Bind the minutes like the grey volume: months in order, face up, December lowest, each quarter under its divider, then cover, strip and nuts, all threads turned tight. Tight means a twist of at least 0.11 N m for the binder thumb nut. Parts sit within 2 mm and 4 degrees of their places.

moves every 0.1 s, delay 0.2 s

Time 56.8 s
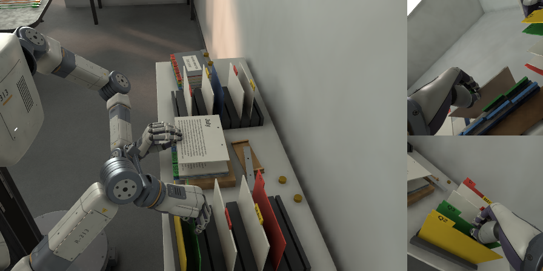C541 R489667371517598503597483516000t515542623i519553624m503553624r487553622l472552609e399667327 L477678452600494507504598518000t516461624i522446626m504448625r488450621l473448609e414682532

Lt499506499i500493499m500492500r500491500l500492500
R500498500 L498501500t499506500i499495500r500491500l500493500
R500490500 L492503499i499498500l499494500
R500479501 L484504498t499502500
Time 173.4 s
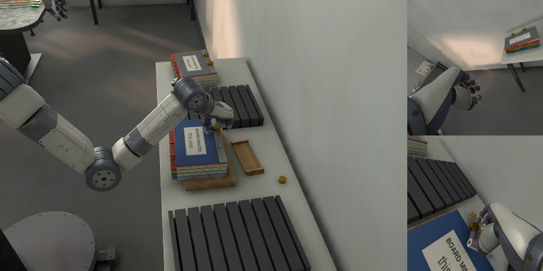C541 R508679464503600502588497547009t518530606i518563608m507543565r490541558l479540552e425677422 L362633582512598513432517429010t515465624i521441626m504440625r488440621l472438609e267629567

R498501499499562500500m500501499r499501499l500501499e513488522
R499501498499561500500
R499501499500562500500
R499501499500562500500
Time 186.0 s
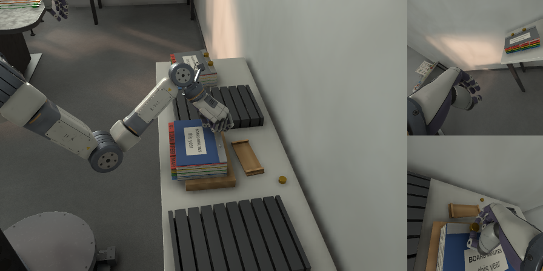C541 R508680464503600499581497442010t518529607i518562608m507545562r490543556l478542551e424673441 L362633582512598513432517429010t515465624i521441626m504440625r488440621l472438609e267629567

R501500499500560500500e515457552
R501500498500558500500e512447557
R500500499500553501500t500509496i502489494e513439552
R500500500499538501500t500504498i500496498e514449534
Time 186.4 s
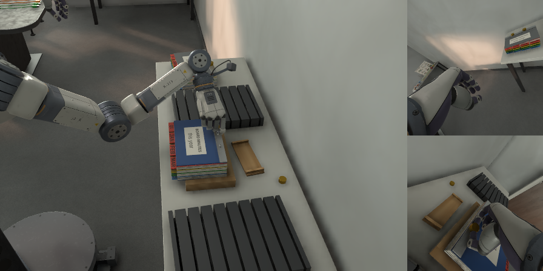C541 R507680464502600497523497403010t517529607i518562608m507545562r490543556l478542551e428663456 L362633582512598513432517429010t515465624i521441626m504440625r488440621l472438609e267629567

R500500499500523501500t501499500i500501500e512466517
R500500499500511500500t500497500i500503500
Rt500495501i500505500
Rt500495499i499507499m500499505r500499502l500499501
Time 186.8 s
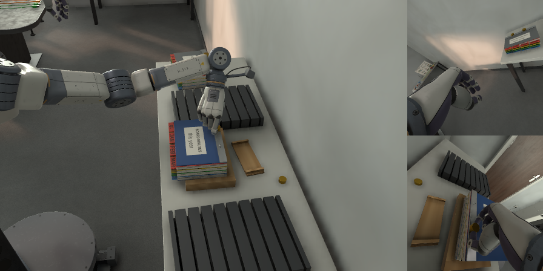C541 R507680465499600497476497403011t517528608i518562609m507545562r490543556l478542551e433644471 L363633582512599513432517429010t515465624i521441626m504440625r488440621l472438609e267629567

Ri499505499m500498507r500498506l501498505
Rt500501498m500499508r500498504l500498504
R501500499500494501500i500499500m500500506r500498507l501499506
R501500499500483500500i500499500m500500505e491521493
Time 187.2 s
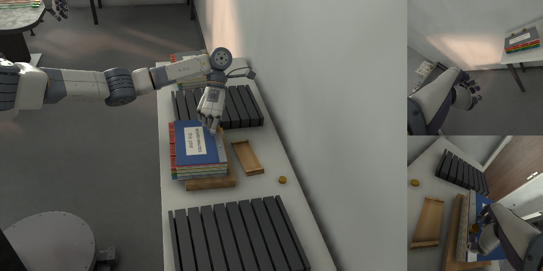C541 R507680464499600496474496403019t517523607i517569608m507543569r490541560l478540554e434642471 L363633582512599513432517429010t515465624i521441626m504440625r488440621l472438609e267629567

R501500499500469500500r500499505l501500504e485539482
R501501499500455500500t500501500l500500502e480551471
R501501500500447500500e477551466
R501501500500443500500l500500501
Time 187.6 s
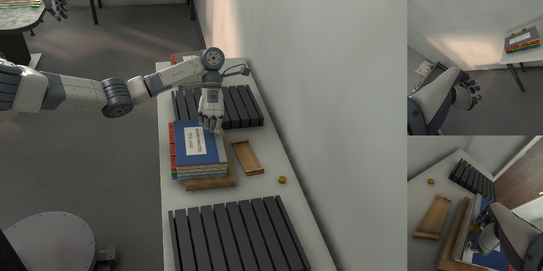C541 R507680464500600496504496400017t517524606i517568608m507543574r490540565l479539558e430650468 L362633582512599513432517429010t515465624i521441626m504440625r488440621l472438609e267629567

R501500500501442500500t499501500
R501499499500442500500e483533463
R502499499500444500500e499528446
R503500499500445499500e515522425
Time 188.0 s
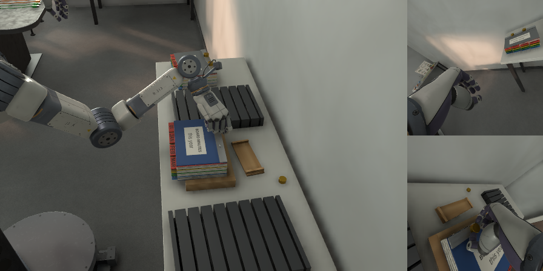C541 R508680464502600498573497432016t517525606i517568608m507543574r490540566l479539560e421668455 L362633582512599513432517429010t515465624i521441626m504440625r488440621l472438609e267629567

R502501499501445500500e520512423
R501501499501444501500
R501500500501443501500
R502499501501443500500
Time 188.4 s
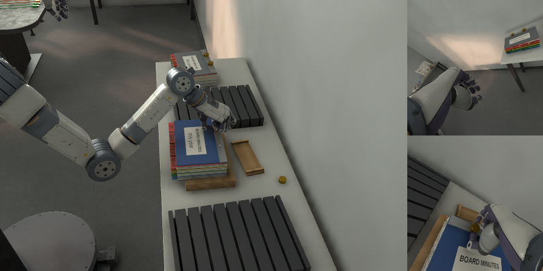C541 R509680464504600499600496502016t517525606i517568608m507543574r490540566l479539560e423677430 L363633582512599513432517429010t515465624i521441626m504440625r488440621l472438609e267629567

R502500500501443501500
R503499499501442501500
R502499500501442501500
R502499501502443501500e533471495
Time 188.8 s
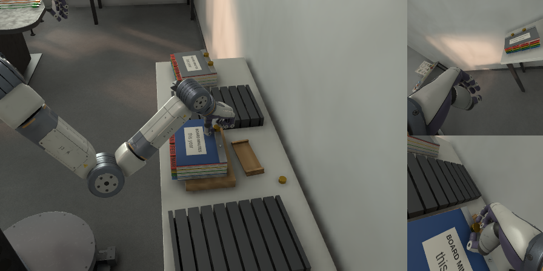C541 R508680465502600501568498573015t517525606i517568608m507543574r490540566l479539560e430674412 L362633582512598513432517429010t515465624i521441626m504440625r488440621l472438609e267629567

R501499500502448501500t501505500i501495500
R501499500501456501500
R501499499501469500500i501495500
R501499500501484500500t500498500
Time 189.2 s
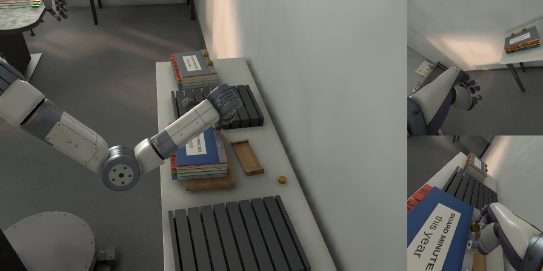C541 R509680465500600503499497600012t517527606i518566608m507543574r490540566l479539560e443663408 L362633582512599513432517429010t515465624i521441626m504440625r488440621l472438609e267629567

Rt500504498i501494497m500500499r500500499l500500499
Rt500513494i502486492m500500497r500500497l500500497
R500499499500500500500t502521490i504481488
R500499499500501500500t502520490m500500497r500500497l501500497
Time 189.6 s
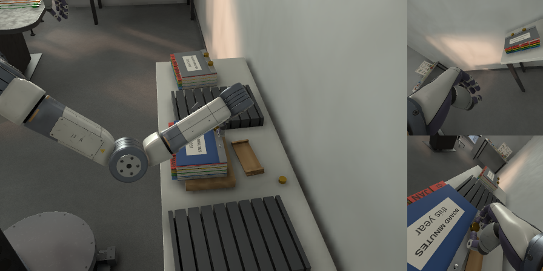C541 R509680466500600504479496598010t518529606i518563608m507543573r490540565l479539559e448658410 L362633582512599513432517429010t515465624i521441626m504440625r488440621l472438609e267629567

R501500499500511500500t502521489i504479488m500500497r500500497l501501498
R501500499500524500500t503521489m500500497l501501498
R501501499500540500500m500500497r500500497l500500498e475526492
R501501498500553500500m500500497r500500497l500500498
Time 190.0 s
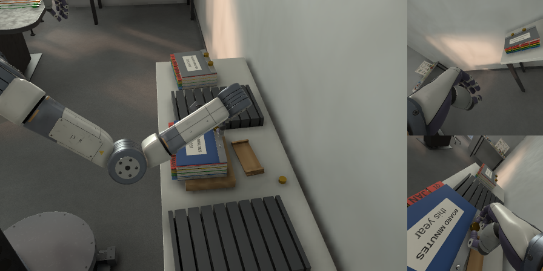C541 R509680465500600503488497599008t517530606i518563607m507543569r491540561l479540556e447658409 L362633582512599513432517429010t515465624i521441626m504440625r488440621l472438609e267629567

R500501497500561500500e463533502
R500501497500562500500t504521488m500500497r499501498l500501498
R500501498501562500500
R499501498500562500500
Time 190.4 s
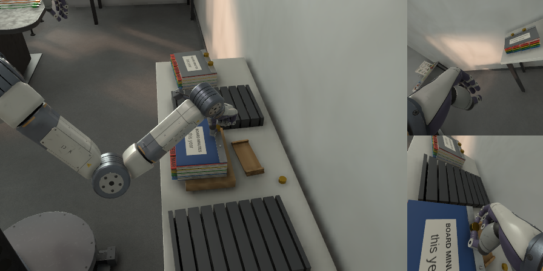C541 R509680465502600502566497575008t517530607i519563608m507543566r491540558l479540553e432672409 L362633582512599513432517429010t515465624i521441626m504440625r488440621l472438609e267629567

R499501498500563500500m500501498r500501499l500501498e479511543
R499501498500563500500
R499501499500563499500
R499501499499562500500m500501500r500501499
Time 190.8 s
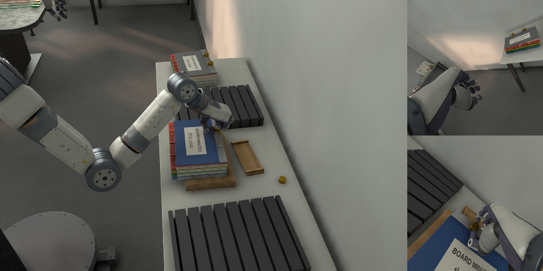C541 R508680464503600501600497499008t517530606i519563608m507544563r490541557l478542551e424677425 L362633582512598513432517429010t515465624i521441626m504440625r488440621l472438609e267629567

R499501499499562500500
R500501500499562500500e513472549
R500500499499562500500e517464549
R501500498499562500500e513453559
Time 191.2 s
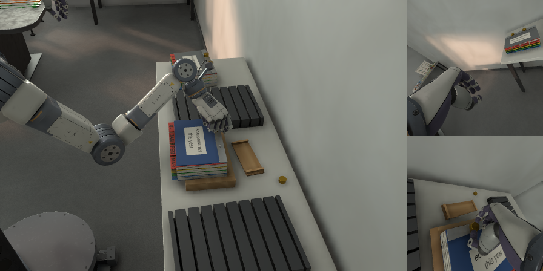C541 R507680464502600499572497431009t517530606i519563608m507545563r490542556l478542551e424673441 L362633582512599513432517429010t515465624i521441626m504440625r488440621l472438609e267629567

R501500499499554501500e509448558
R500500499499543501500e510449545
R500500499499526501500
hold
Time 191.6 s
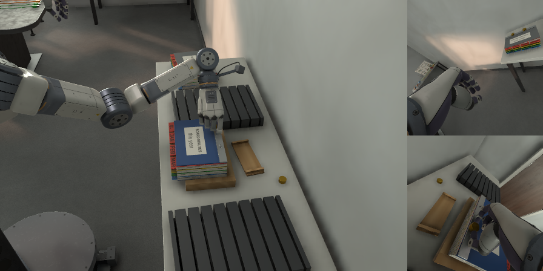C541 R507680465500600497502497400009t517530607i519562608m507545563r490542556l478542551e429656463 L362634582512599512432517429010t515465624i521441626m504440625r488440621l472438609e267629567

hold
hold
hold
R500500498500505500500e502492505
R501500499500510500500t506522488r500501499e505484508
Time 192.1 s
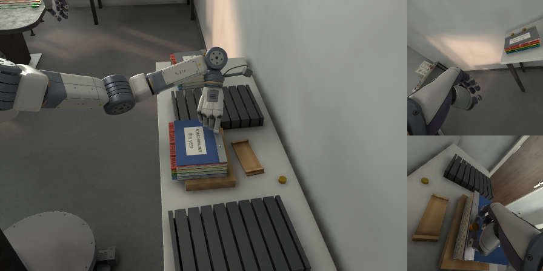C541 R507680465500600496487496401009t516530607i520562608m507545563r490542556l478542551e432648468 L363633582512599513432517429010t515465624i521441626m504440625r488440621l472438609e267629567

R501500499500513500500e507480508
R500500499501512500500
R500500499501508500500
Re503494501
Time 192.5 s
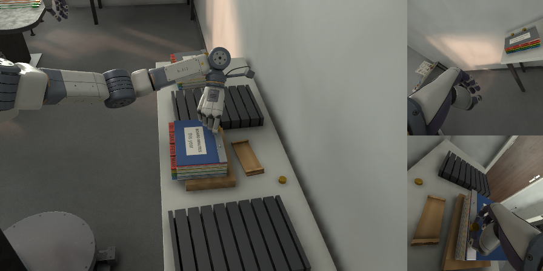C541 R507680465499600496476496403009t516530607i520562608m507545563r490543556l478542550e433643471 L362633582512599513432517429010t515465624i521441626m504440625r488440621l472438609e267629567

hold
hold
hold
R501500499500505501500e505492500
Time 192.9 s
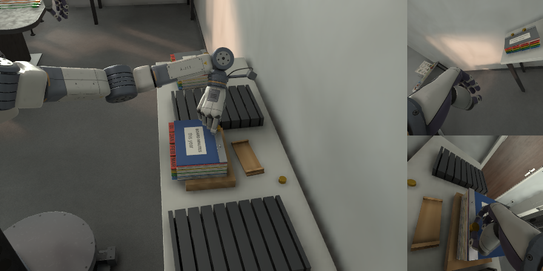C541 R507680465499600497470497405009t516530607i520562608m507545563r490543555l478542550e434640472 L363633582512599513432517429010t515465624i521441626m504440625r488440621l472438609e267629567

R501500499500510501500e509484501
R501500499500513500500
R501500500501512500500t508522487e510483500
R501500500501508500500
